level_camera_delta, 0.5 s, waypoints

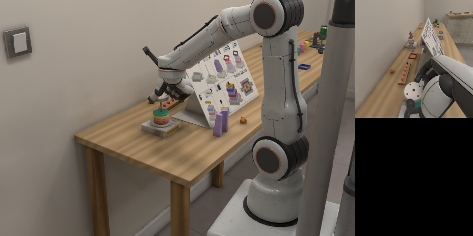R -62 610 1461, -47 79 39, 64 0 77, 33, tips 22 29 161, 22 103 161, 9 64 89, -14 61 79, -31 59 73. Base. Camera 744, 0 43 90, 100 0 0

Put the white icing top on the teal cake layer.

R500527499500496500484t501510498i501491498m500500500r500500500l501499501 B500499500
